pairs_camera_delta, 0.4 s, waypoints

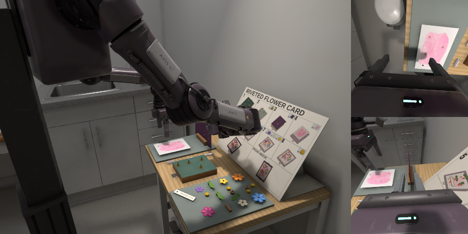R 159 44 1053, -28 6 96, 94 -18 28, 24. L -60 64 1178, 6 93 37, 33 33 -88, 110. Base. Camera 567, -6 -93 -37

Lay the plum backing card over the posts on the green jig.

R: position x=-2 y=+0 z=+7 rotation rx=+0.0 ry=+0.1 rz=-0.1 | L: position x=+0 y=+0 z=+0
